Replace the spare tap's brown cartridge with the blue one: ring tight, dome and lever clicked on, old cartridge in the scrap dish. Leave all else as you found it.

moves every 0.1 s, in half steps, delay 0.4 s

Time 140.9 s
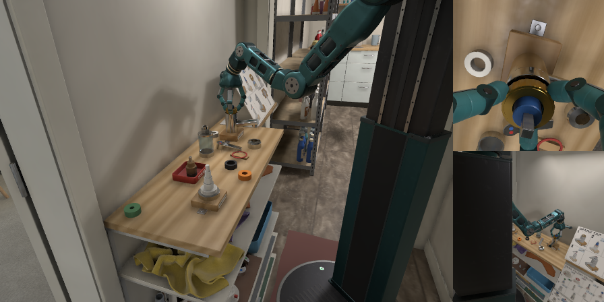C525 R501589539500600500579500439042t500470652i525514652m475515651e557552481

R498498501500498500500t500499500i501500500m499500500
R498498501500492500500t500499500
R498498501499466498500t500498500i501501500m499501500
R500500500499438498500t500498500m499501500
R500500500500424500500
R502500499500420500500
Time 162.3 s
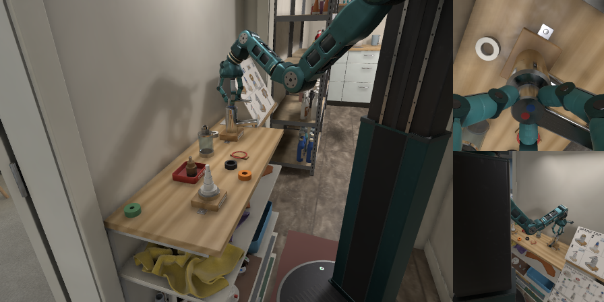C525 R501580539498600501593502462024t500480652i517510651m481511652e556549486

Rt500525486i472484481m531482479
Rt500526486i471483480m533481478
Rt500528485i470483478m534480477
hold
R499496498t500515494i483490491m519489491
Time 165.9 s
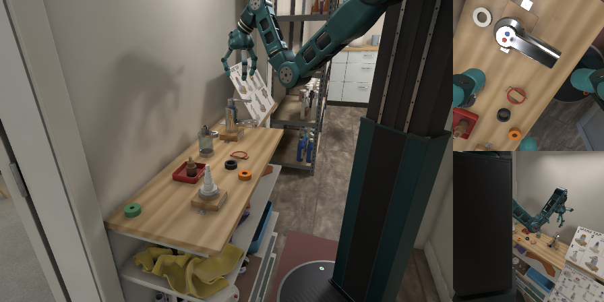C525 R511552528500600500593500463089t500447652i546526652m454526652e554546489

done
